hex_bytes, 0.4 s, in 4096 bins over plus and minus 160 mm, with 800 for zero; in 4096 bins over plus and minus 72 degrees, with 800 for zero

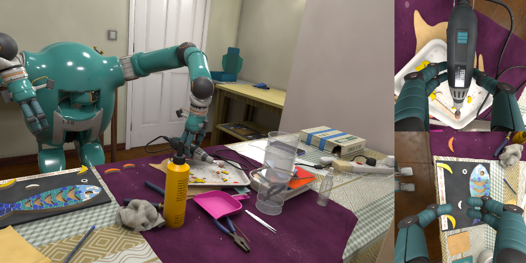R -400 295 726, 38 92 -3, 55 -26 -79, 23, tips 0 -22 129, 12 18 130, -12 18 130. L 22 378 916, -4 98 20, 57 -14 81, 39, tips 0 28 145, 12 -29 146, -12 -28 146. Base. Camera 450, 3 32 95, 99 -11 0

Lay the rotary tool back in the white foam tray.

58F7729408AB74D6F5D3D800819800800818804800816809771650871800800800CF3800800800800800800800800800800800800
